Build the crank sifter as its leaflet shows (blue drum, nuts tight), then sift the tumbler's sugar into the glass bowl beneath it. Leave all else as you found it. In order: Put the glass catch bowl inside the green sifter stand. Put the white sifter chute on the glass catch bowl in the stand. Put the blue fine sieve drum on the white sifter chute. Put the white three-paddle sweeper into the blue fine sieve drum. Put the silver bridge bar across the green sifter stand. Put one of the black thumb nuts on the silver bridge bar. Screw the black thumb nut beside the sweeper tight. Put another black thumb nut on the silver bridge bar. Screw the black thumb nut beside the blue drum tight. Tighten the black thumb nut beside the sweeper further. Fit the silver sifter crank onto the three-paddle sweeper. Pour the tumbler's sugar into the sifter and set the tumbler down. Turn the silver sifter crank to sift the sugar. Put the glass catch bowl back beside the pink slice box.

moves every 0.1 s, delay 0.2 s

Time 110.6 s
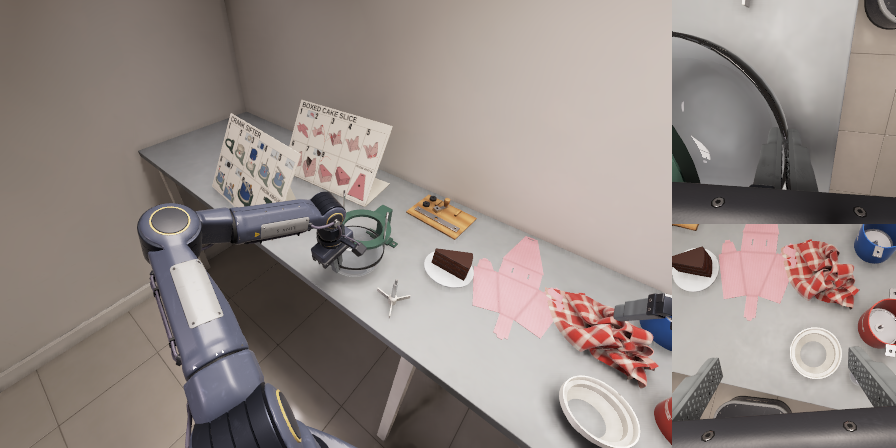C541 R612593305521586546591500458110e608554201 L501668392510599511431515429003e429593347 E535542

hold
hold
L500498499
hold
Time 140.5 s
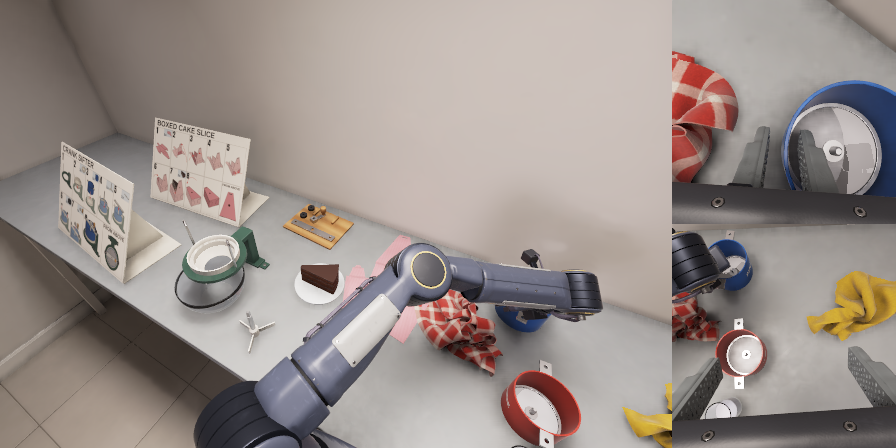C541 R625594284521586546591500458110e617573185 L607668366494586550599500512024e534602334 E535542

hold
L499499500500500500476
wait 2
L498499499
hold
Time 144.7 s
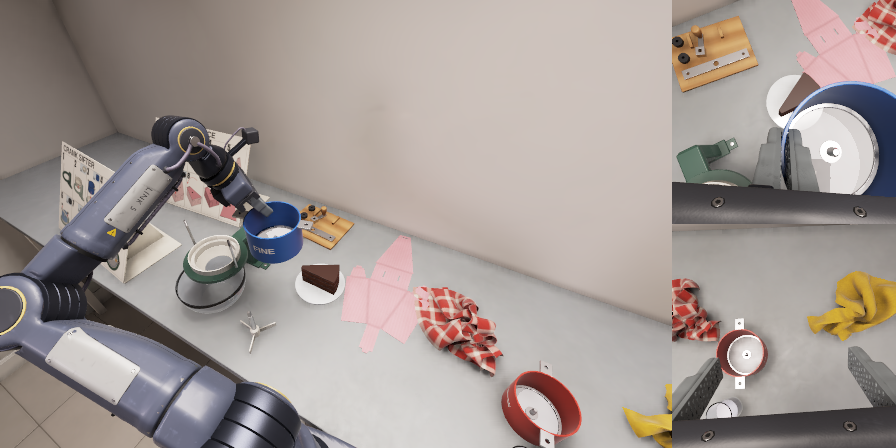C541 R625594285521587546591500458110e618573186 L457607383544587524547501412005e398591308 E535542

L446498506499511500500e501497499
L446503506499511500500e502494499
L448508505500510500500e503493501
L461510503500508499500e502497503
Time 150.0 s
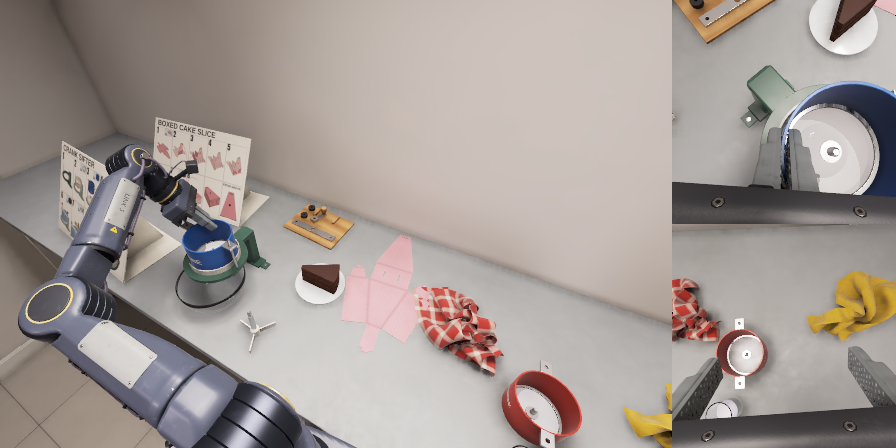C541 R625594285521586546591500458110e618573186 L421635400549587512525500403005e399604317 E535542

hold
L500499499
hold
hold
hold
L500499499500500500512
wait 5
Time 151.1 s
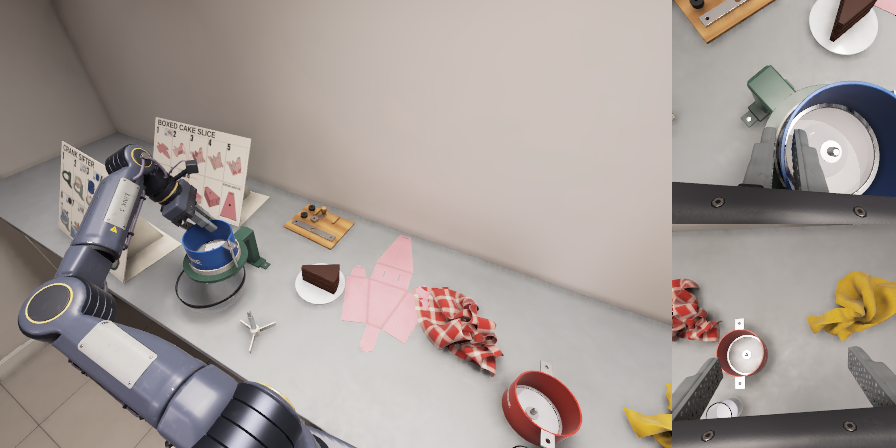C541 R625594285521586546591500458110e618573186 L421635400549587512525500403017e399604317 E535542

L500493499
L501477499
L501463497500500500514
L500458495
L497460489500500500540
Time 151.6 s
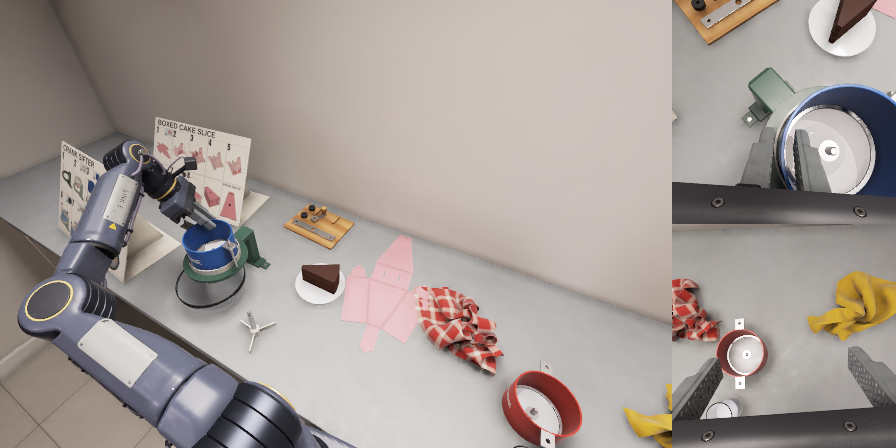C541 R625594285521586546591500458110e618573186 L421628400549586512525500403017e400599318 E535542

L494465480500500500540
L491468472500500500540
L490471468500500500540
L491477472500500500527
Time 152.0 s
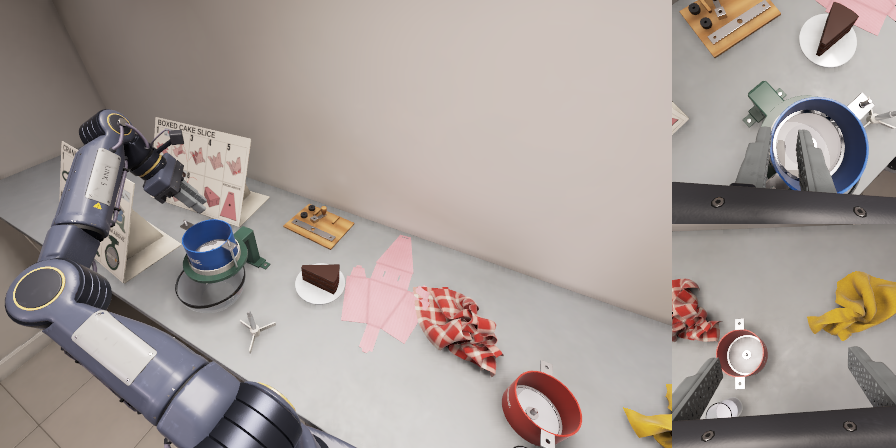C541 R625594285521587546591500458110e618573185 L419612394548587512525500403036e400591314 E535542

L495487483
hold
hold
hold
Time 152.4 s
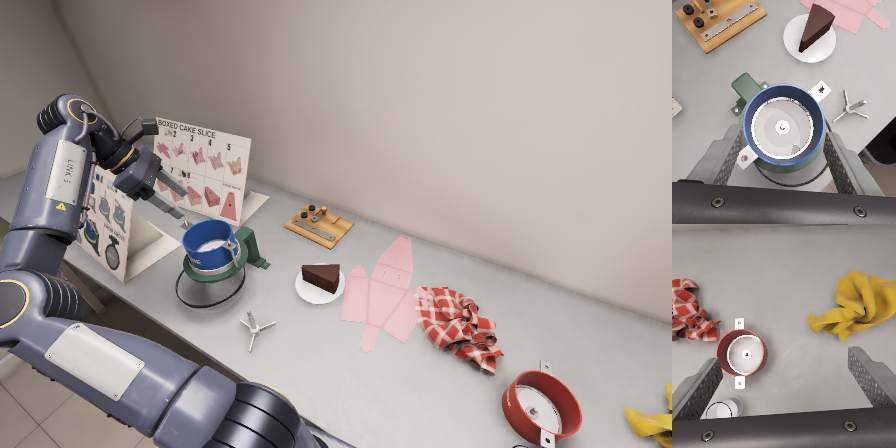C541 R625594285521586546591500458110e618573186 L417604385548587513525500403070e399588308 E535542

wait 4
L501499499
hold
hold
L513512485500501500495
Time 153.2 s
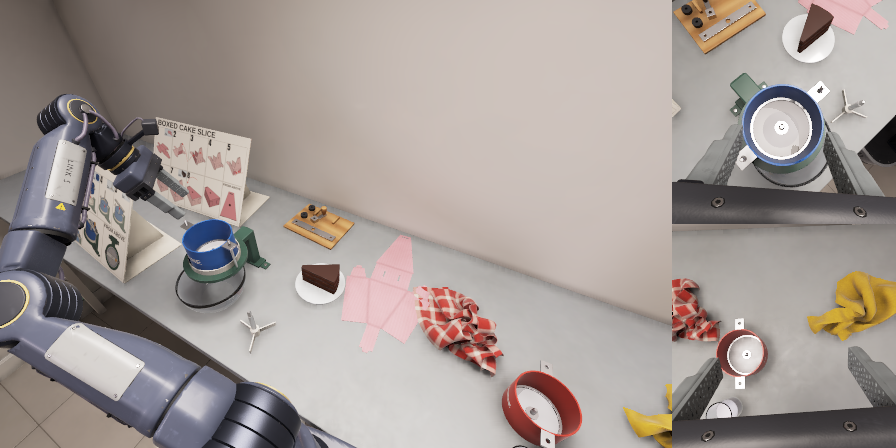C541 R625594285521586546591500458110e618573186 L417605385548587512525500403070e399588308 E535542

L525524471500503501491
L529529465500504501500
L528528466500504501486
L529530466500503501500
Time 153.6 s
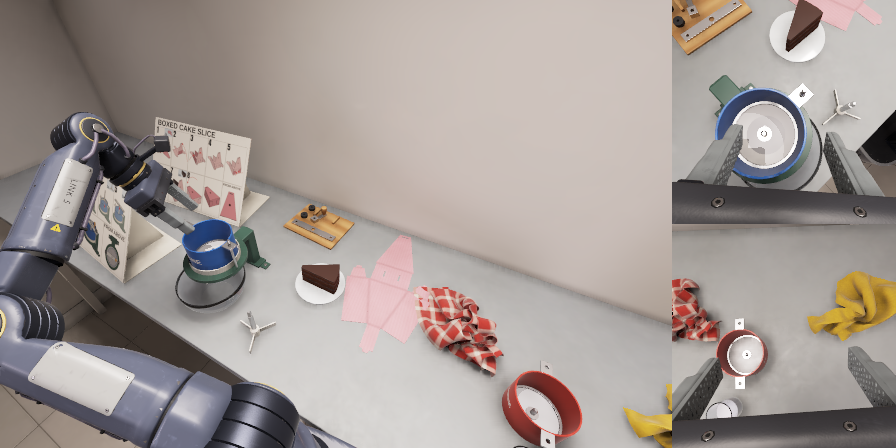C541 R625594285521587546591500458110e618573186 L425613376548587511522500402068e394592298 E535542

L529529467500503501500
L529529466499504501500
L529529466499504501500
L529530466499504501500e495519481
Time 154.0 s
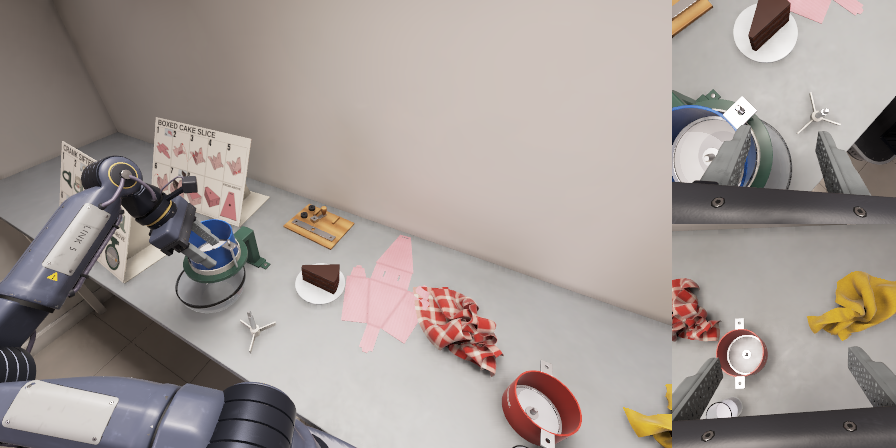C541 R625594285521587546591500458110e618573186 L438626362546588508517500401056e391598285 E535542

L527528469500503501500e495529488
L517516481500502500500e496524494
L505505493e499510500
hold
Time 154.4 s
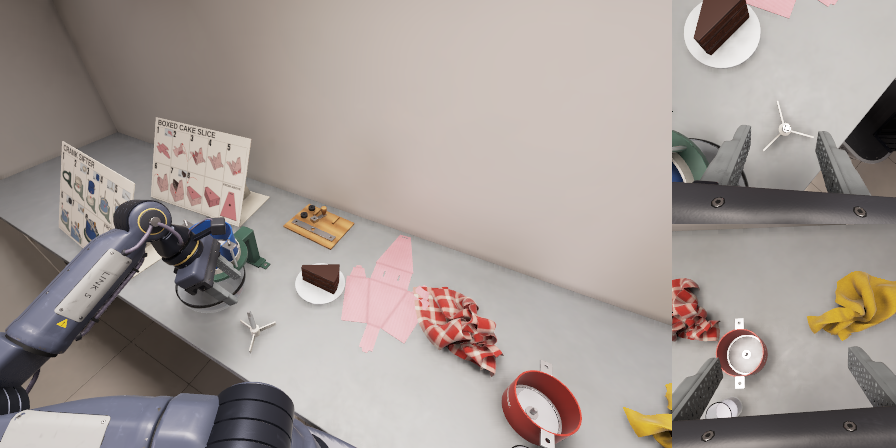C541 R625594285521586546591500458110e618573186 L448637350545589506513500401056e389607280 E535542

hold
hold
hold
L506517501500500500481
L511535501500500500480
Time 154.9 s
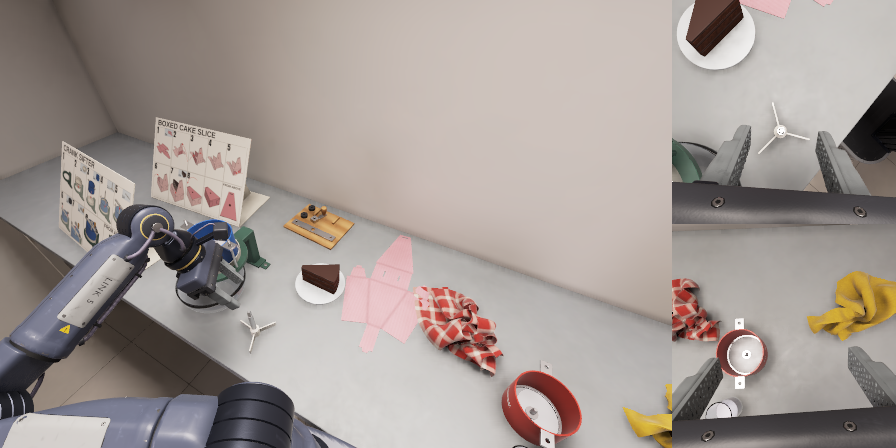C541 R625594285521586546591500458110e618573186 L448637350545589506512500401056e389608280 E535542

L510541501
L506538500
L503531500
L501522500
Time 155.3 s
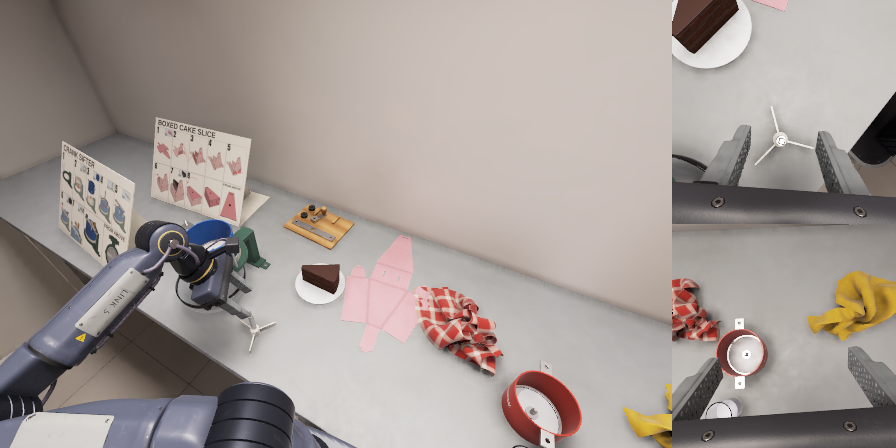C541 R625594285521586546591500458110e618573186 L452651350545589505512500401044e388616280 E535542

L500515499
L500511499
L499508500
L499507500
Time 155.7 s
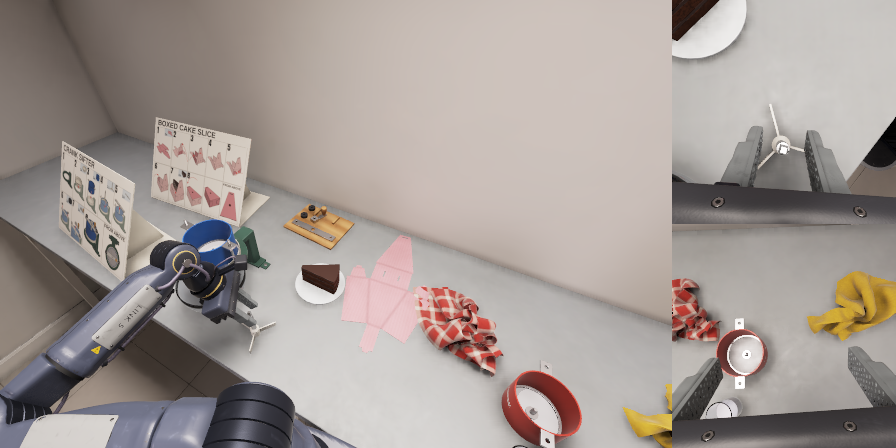C541 R625594285521586546591500458110e618573186 L452661350545589505512500401036e388620280 E535542

L500504499
hold
hold
hold
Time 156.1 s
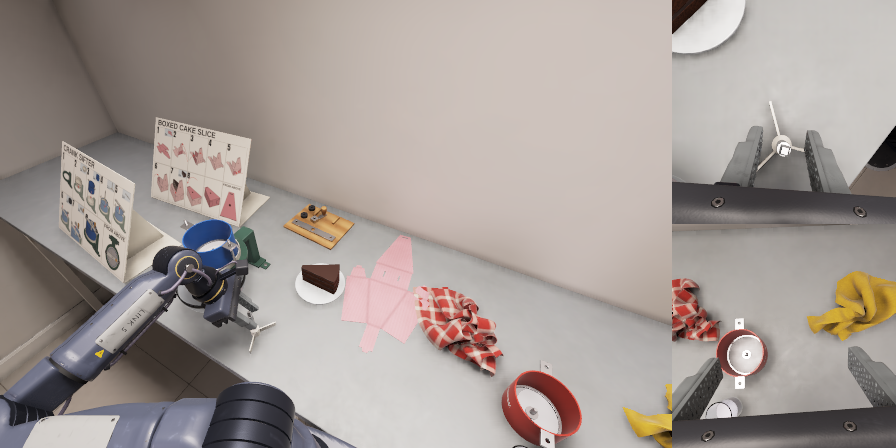C541 R625594285521586546591500458110e618573186 L452663350545589505512500401036e388621279 E535542

L500500500500500500464
hold
hold
hold
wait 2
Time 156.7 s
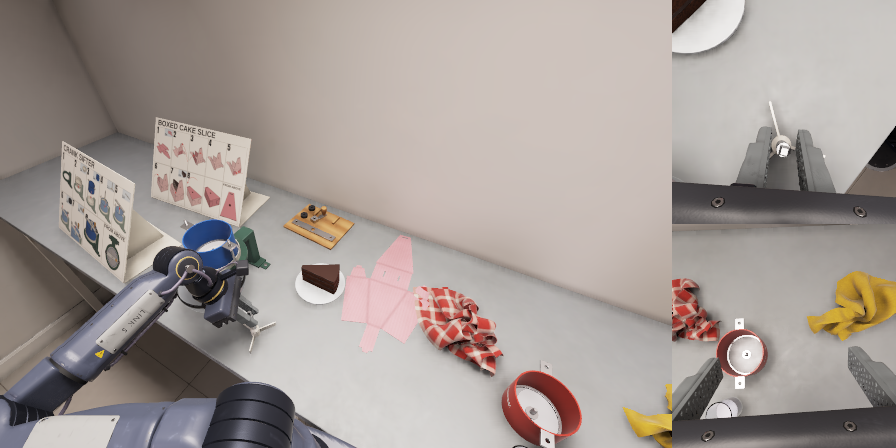C541 R625594285521586546591500458110e618573186 L452663350545589505512500401012e388621279 E535542

L500496500
L500490500
L500481500e500491503
L499471499500498500500e499488502
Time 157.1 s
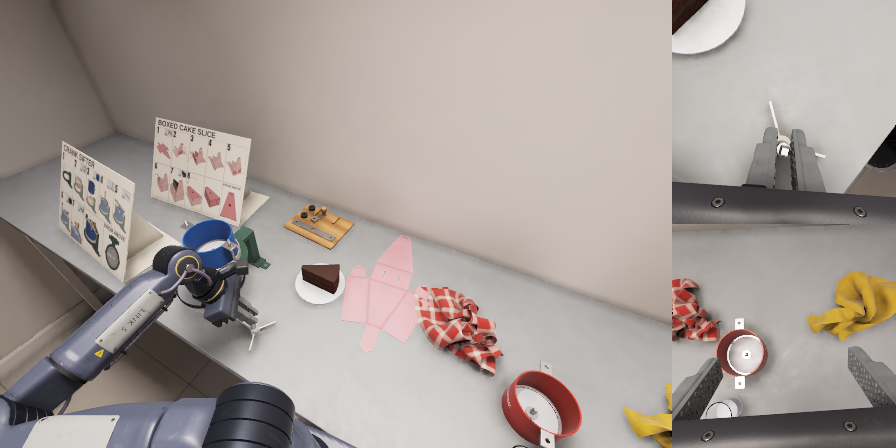C541 R625594285521586546591500458110e618573186 L452662351545589505512500401011e388620280 E535542

L499463500500497500500
L499456501500495500500
L498453503500494500500
L497450505500494500500
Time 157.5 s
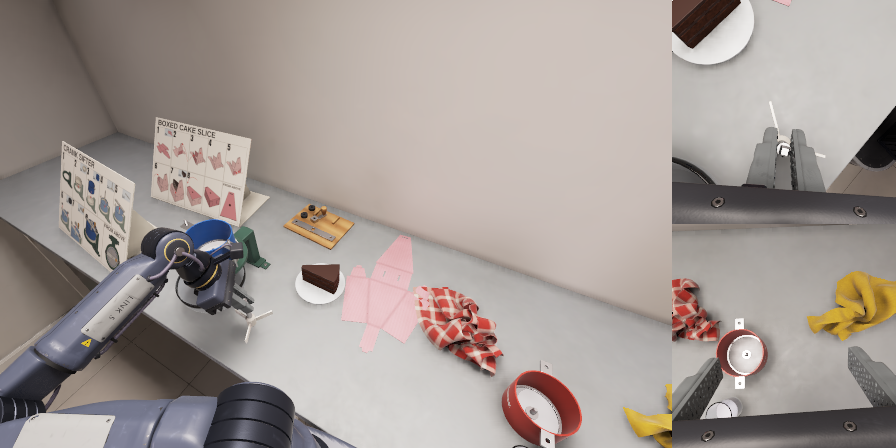C541 R625594285521586546591500458110e618573186 L452647351545589508517500401011e388612280 E535542

L496451507500494500500
L494451508500494500500
L492452510500495500500
L491454512500495500500
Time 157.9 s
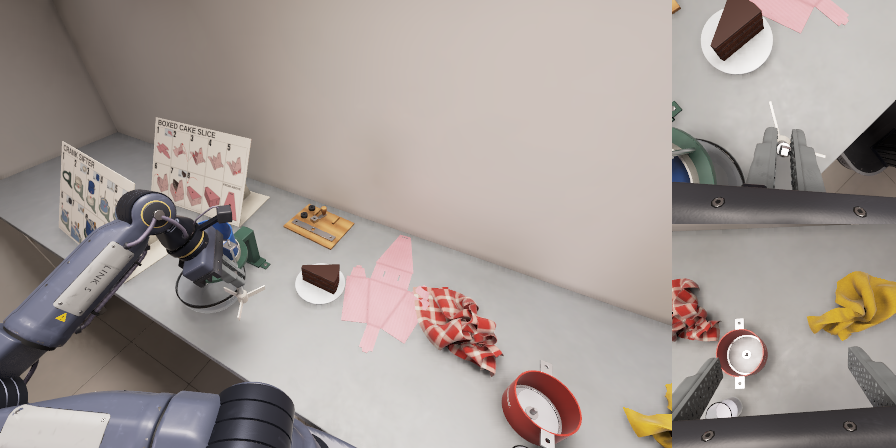C541 R625594285521586546591500458110e618573186 L450625354543589512526500404011e390599282 E535542

L489455515500494499500
L487457518500494500500
L483459521500494500500
L481463525500494500500
